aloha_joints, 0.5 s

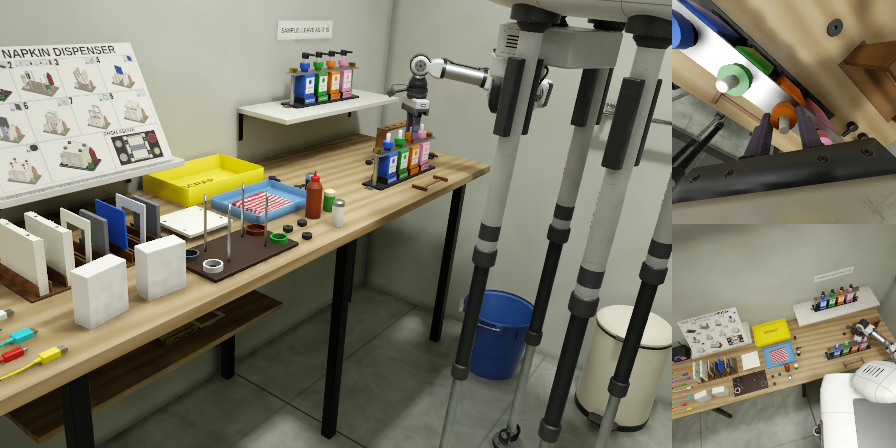R joints 70 84 -85 117 87 -98 156, 666 -89 138, 0 0 -100, 95 -32 0, 32. Torso joints 650. Base. Camera -704 1291 581, 72 -58 -38, -60 -80 8
[1.220, 1.468, -1.479, 2.045, 1.517, -1.702, 2.718, 0.30, 0.650, 0.000, 0.000, 0.000]

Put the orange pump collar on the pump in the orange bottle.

[1.220, 1.466, -1.482, 2.049, 1.515, -1.700, 2.720, 0.40, 0.650, 0.000, 0.000, 0.000]
